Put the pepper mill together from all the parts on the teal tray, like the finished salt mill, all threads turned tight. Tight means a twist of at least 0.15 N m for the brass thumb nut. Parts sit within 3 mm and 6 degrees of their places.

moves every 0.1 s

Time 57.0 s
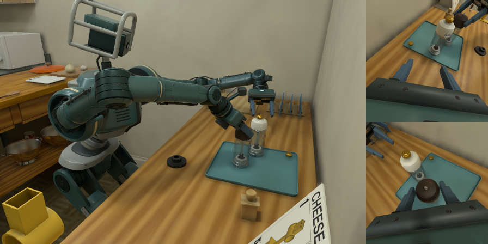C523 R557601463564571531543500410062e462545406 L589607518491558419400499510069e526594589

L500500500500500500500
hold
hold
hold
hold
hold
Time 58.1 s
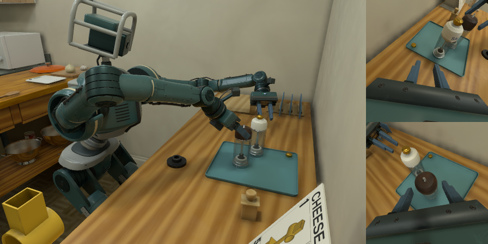C523 R551600460566569531543500410074e457543403 L592610511497560420400500503033e527594587

R463496483502501495500e462487480 L516513461505489500500
R458496482503501494500e458499473 L518515456505488500500
R458495482503501494500e457510469 L518516455505487500500
R462496484503501495500 L518517456505487501500
R470496486502501496500 L518515458505488500500
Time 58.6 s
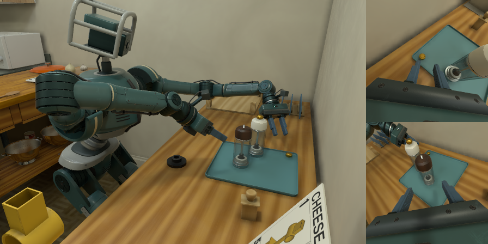C523 R531598451573560533541501409074e436543389 L601618488513567427402499482033e532593571

R478498490501500497500 L517514463504489500500
R486499494 L514514468504490501500
R492499497500500499500 L510513477503493501500
L506510487501496500500
L503507495
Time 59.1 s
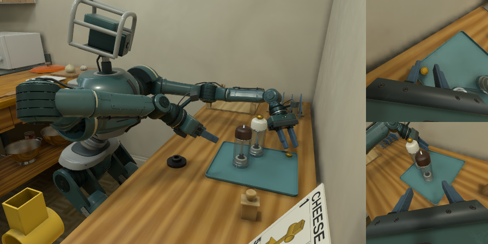C523 R525597449575557533541500409074e428547385 L607624476521571433405499470033e533592554

hold
L500501500
hold
hold
hold
L500503501501500500500
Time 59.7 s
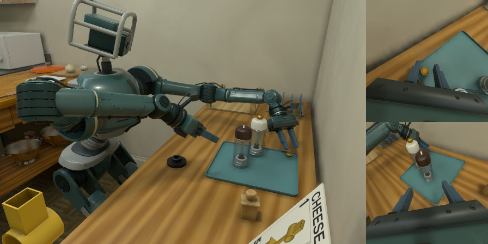C523 R525597449575557533541500409074e428547385 L607625476521571433405500470033e533592554

L499507502
L499512501
L500515501500499500500
L500513500
L500509500
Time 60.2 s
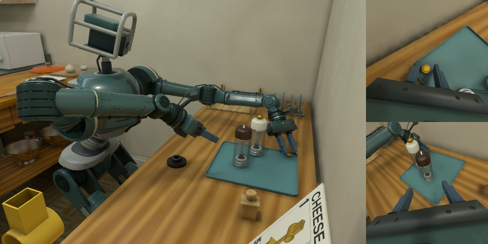C523 R525597449575558533541500409074e428547385 L607631476522571433405500469033e532595555

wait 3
L500500500
hold
hold
L500500500500500500467
hold
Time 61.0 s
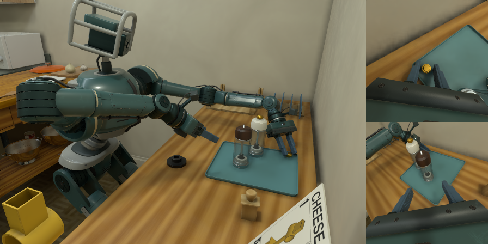C523 R525597449575558534541500409074e428547385 L607632476522571433405500469028e532596555

hold
hold
L499497500500501500500
L499492500
L498483500500503500500e502489500
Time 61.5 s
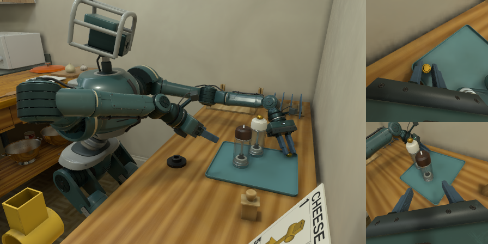C523 R525597449575558533541500409074e428547385 L606630476521571433405500470024e532595555

L495472499500506500500e503482499
L491462498500508500500
L488454497500510500500
L482451494500510500500
L474455490500508500500
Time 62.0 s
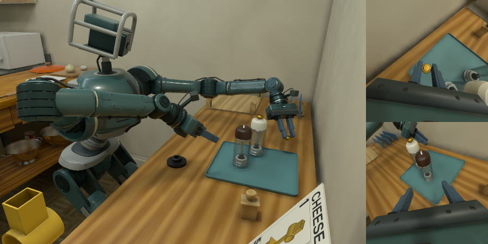C523 R525597449575557533541500409074e428547385 L601610475512571431401500484024e533585554

L467459487500506500500
L461466485500504501500
L457473485
L452478487500502500500e500495518
L451482490500502500500e500494517
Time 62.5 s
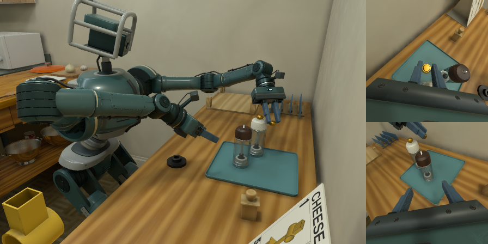C523 R525597449575558534541500409074e428547385 L581593467507571430401500490024e533581561

L450485490500502500500
L455489490500502500500
L461493492
L471496495500501501500
L481498497
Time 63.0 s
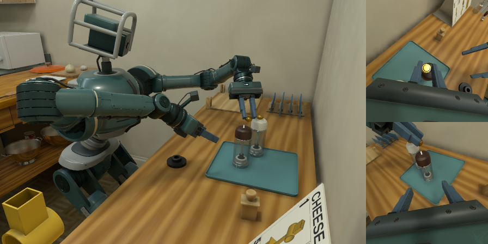C523 R525597449575557534541500409074e428547385 L559588463505571430400500492024e533579566

L490499498
L496500499500501500500
hold
hold
hold
hold
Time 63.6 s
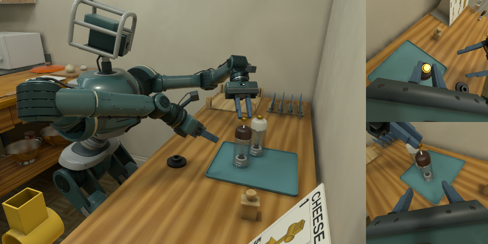C523 R525597449575558533541500409074e428547385 L556588462504571430400500493024e533579566

L500503499
L500507499499500500500
L500510499
L501510500
L500509500
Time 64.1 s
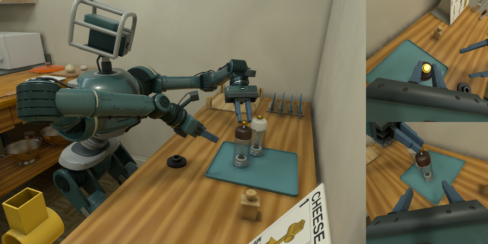C523 R525597449575557534541500409074e428547385 L556592462504571430400500493024e533581566

L500507500
L500504500
hold
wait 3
L500502500501500500517
hold
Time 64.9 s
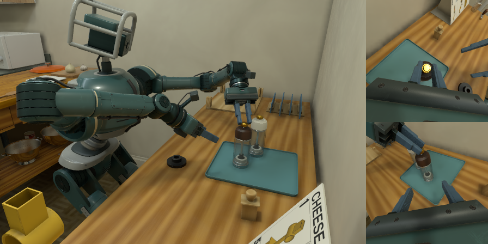C523 R525597449575557533541500409074e428547385 L556593462505571429400500493024e533582567

hold
hold
hold
hold
R501502500 L500499500
R504505502 L500497500502500500500
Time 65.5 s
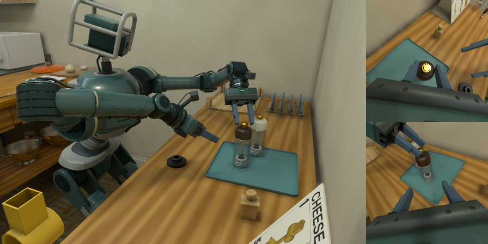C523 R525597449575558533541500409074e428547385 L556593462505571430400500493041e533582567

R509512504501501499500 L500495500506499501500
R515519507501502498500 L500495500510499501500
R521527510501503498500 L500497501514500501500
R526533513501503498500 L500498501517500501500
R529537515502503497500e540536505 L500497501518499501500
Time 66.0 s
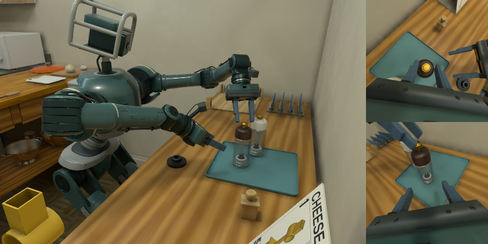C523 R534608453577555531537500407074e441556385 L556591462503584445400499493041e533574558

R529537514502503496500 L500497501518499501500
R526533513501503497500 L500498502519499501500
R521527510500503498500 L500499502519499501500
R516520508500502498500 L500499501519499501500
R510513505501501498500 L500500501518499501500
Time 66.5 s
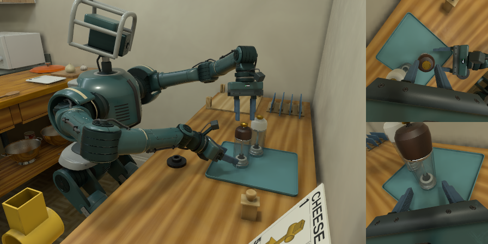C523 R546624459581551528533500406074e456573390 L556590463502597476400499491041e530564541

R506507503 L500501501517499501500
L500502501514500501500
L500501501510500501500
L500501500507500500500
L500500500504500500500
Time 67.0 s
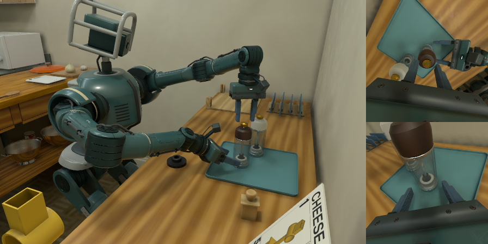C523 R548626460582550529533501405074e457576390 L556591463500600499400499490041e524559527

hold
hold
hold
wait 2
R505503501e505498504 L500505500500500500496
R510506502499501500500 L500510501
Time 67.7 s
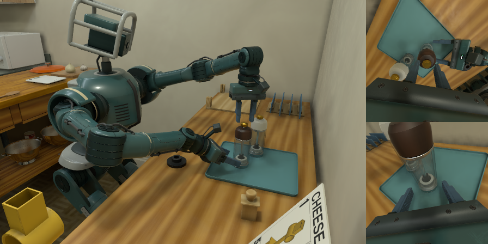C523 R549626460582550529533501405074e458576391 L556591463500600500400500490036e523560526

R515509503 L501512501
R517509505 L501510500e502502504
R515508505
R511506505 L500501500
R506504502
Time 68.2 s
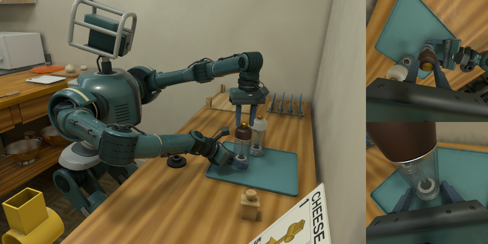C523 R557630463582550527532500405074e464578395 L556595463500600500400500490037e525561528

hold
R500500500
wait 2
R500500500500500500460 L500500500500500500479
R500500500500500500460
R500500500500500500460
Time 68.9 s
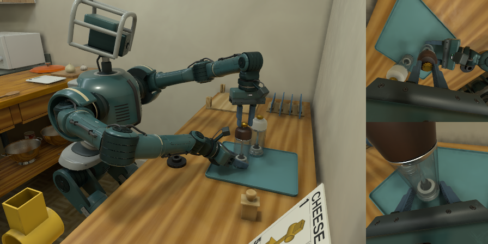C523 R557631463582550527532500405060e464579396 L556595463500600500400500490025e524561528

R500500500500500500460
R500500500500500500490
R500500500500500500490
R500500500500500500490 L500500500500506500500
L500500500500516500500
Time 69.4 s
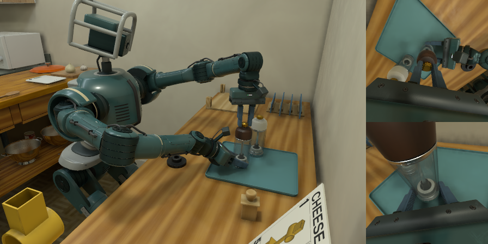C523 R557631463582550527532500405058e464579396 L556595463500600500400500496024e525561528

L500500500500531500500
L500500500500545500500
L500501500500553500500
L500501500500556500500e500499501
L500501500500557500500
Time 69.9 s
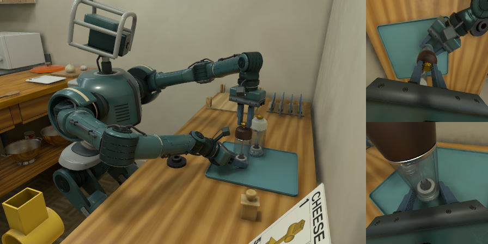C523 R557631463582550527532500405058e464579396 L556595463500600500432500573024e525562528

L501501500500557500500
L501501500500556499500
L500501500500556499500
L500501500500557500500e500499500
L501501500500557500500
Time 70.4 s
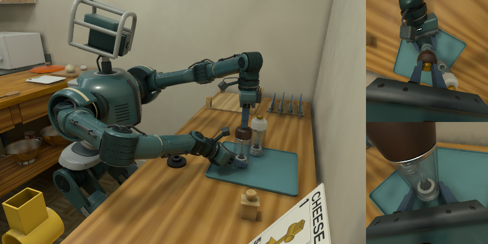C523 R557631463582550527532500405058e464579396 L556595463499600500528500596024e525562528

L501501500500557500500
L500501500500556499500
L500501500500556499500
L500501500500557500500e500499500
L501501500501557500500
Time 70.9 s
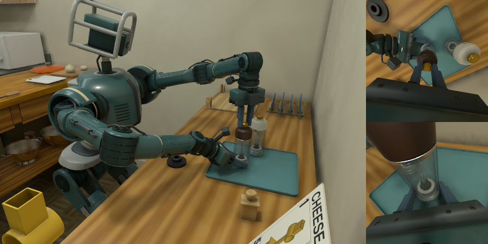C523 R557631463582550527532500405058e464579396 L556595463499600500596501527024e525563528

L501501500500557499500
L501501500500557499500
L501501500500557499500e500499501
L501502500500556499500
L501502500500556499500
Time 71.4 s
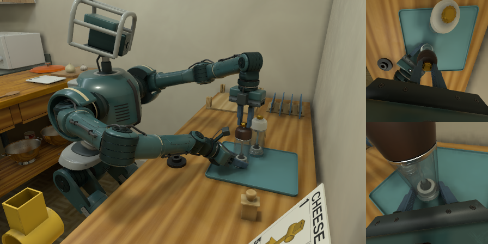C523 R557631463582550527532500405058e464579396 L556595463499600500573500432024e525562528

L501502500500556499500
L501502500500556499500
L501502500500556500500e500499501
L501502500500558500500
L500502500500557500500
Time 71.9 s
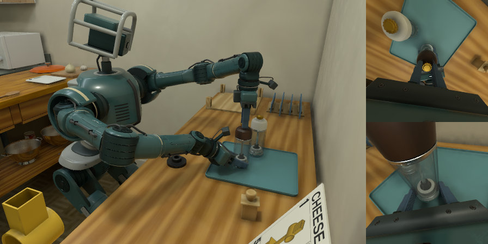C523 R557631463582550527532500405058e464579396 L556595463499600500480500402024e525563528

L500502500500557499500
L501502500500551499500
L501502500500541500500
L501502500500527500500e500498500
L500502500500513500500
